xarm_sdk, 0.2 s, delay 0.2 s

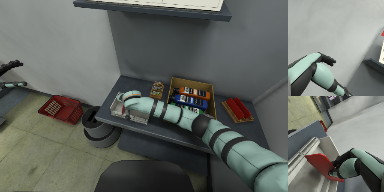R 480 117 886, 39 -15 -91, 49 87 6, 0, tips 14 33 105, 23 41 105, 4 46 105. L 387 423 1176, 60 -80 -2, -79 -58 -22, 81, tips 13 10 103, 18 -89 104, 3 -89 105. Base. Head 1 48. Camera 107 4 1420, 62 1 -79, 2 -100 0
right.set_servo_cartesian([479.9, 116.9, 886.3, 176.3, 24.3, 149.4])
right.set_gripper_position(0)
right.move_thumb(13.9, 33.4, 105.5)
right.move_index(22.8, 41.4, 104.9)
right.move_middle(3.9, 46.3, 105.1)
left.set_servo_cartesian([387.2, 422.9, 1175.7, -95.3, -77.2, -138.3])
left.set_gripper_position(850)
left.move_thumb(12.7, 10.3, 103.3)
left.move_index(17.8, -89.0, 104.3)
left.move_middle(3.4, -89.5, 105.3)
base.move(0.0, 0.0, 0.0)
head.move(1.1, 47.8)

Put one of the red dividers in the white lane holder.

right.set_servo_cartesian([479.0, 117.7, 874.7, 176.4, 24.3, 149.4])
right.set_gripper_position(2)
right.move_thumb(18.9, 54.2, 97.5)
right.move_index(16.9, 30.8, 99.7)
right.move_middle(3.4, 40.9, 102.5)
left.set_servo_cartesian([387.3, 422.9, 1175.7, -95.3, -77.2, -138.2])
base.move(-0.1, -0.1, 0.0)
